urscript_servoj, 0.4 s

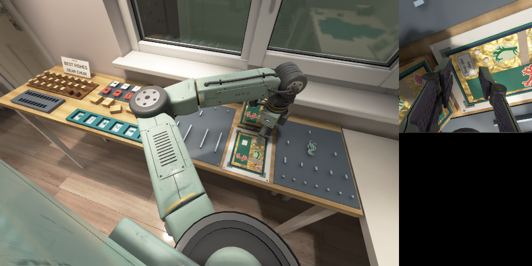R joints -58 92 82 113 -92 -94 46, 692 5 54, 7 -1 -100, -98 20 -7, 38. Torso joints 577. Base. Camera 224 36 547, 56 30 -77, 46 -89 0
servoj([-1.0061, 1.6043, 1.4390, 1.9800, -1.6041, -1.6337, 0.7986])
rq_move(174)
set_torso([0.577])
set_base([0.000, 0.000, 0.0000])

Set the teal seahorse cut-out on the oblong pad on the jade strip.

servoj([-0.7687, 1.6046, 1.4410, 1.8350, -1.6279, -1.6499, 1.2549])
set_base([0.000, 0.000, 0.0002])
